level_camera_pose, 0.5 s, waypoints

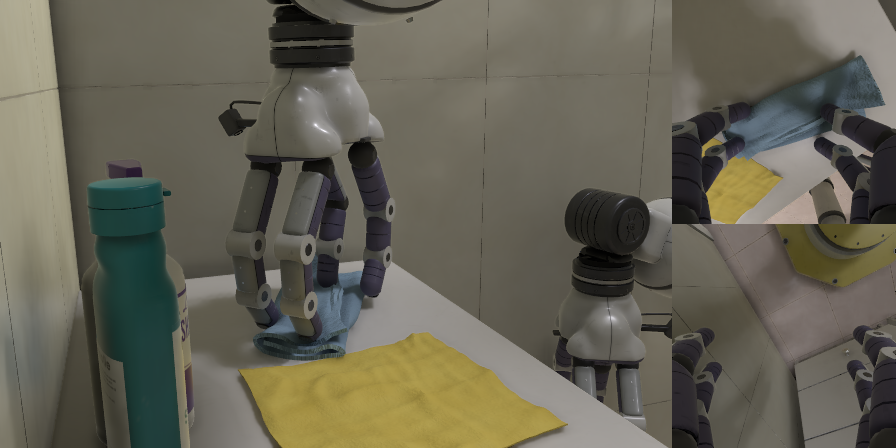R 377 548 928, 0 100 0, -16 0 -99, 202, tips 29 -117 235, 29 116 235, -29 116 235, -29 -116 235. L -20 230 693, 1 100 3, 47 -3 88, 102, tips 29 66 234, 29 -62 234, -29 -76 233, -29 62 235. Camera 1063, 0 22 98, 100 2 0
R594637482500600500484500401202t500500500i500500500m500500500r500500500 L495558423501600503547497588102t500500500i500500500m500500500r500500500

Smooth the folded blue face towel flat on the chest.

L497558428501600503547497588151t501529499i500478500m500477500r500522500
